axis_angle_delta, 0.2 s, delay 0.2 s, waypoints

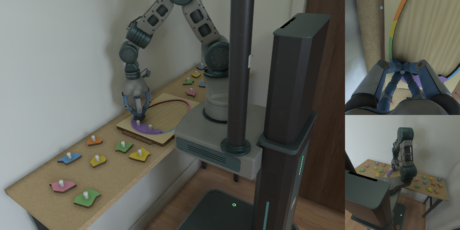R 420 73 849, 0 0 -100, -77 64 0, 7, tips 0 -14 157, 13 0 157, 0 13 158, -13 0 157. Base. Camera -339 800 1454, 53 -67 -52, -81 -58 -8

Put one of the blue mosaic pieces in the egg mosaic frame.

position: 0.0 0.0 -0.4; rotation: 0.00 0.00 -1.00 0.5; gripper: 0.0; thumb: 0.0 0.8 -0.4; index: -1.2 0.0 -0.6; middle: 0.0 -1.3 -0.7; ring: 1.1 0.0 -0.6
base: 0.0 0.0 0.0
